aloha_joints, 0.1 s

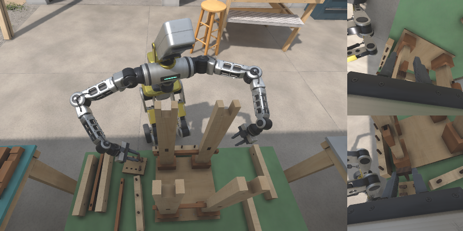R joints 7 77 -31 102 -58 49 -78, 385 -293 233, 23 70 -67, 94 -33 -2, 31. L joints 99 54 -118 74 128 -71 97, 486 306 290, -9 -41 -91, 100 -4 -8, 39. Torso joints 246. Base. Camera 793 -221 1194, -54 20 -82, 31 95 3
[1.720, 0.944, -2.060, 1.295, 2.226, -1.243, 1.694, 0.35, 0.130, 1.350, -0.545, 1.778, -1.007, 0.861, -1.355, 0.28, 0.246, 0.000, 0.000, 0.000]

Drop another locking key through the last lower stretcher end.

[1.720, 0.944, -2.060, 1.295, 2.225, -1.243, 1.694, 0.35, 0.228, 1.363, -0.540, 1.888, -1.066, 0.906, -1.191, 0.00, 0.246, 0.000, 0.000, 0.000]
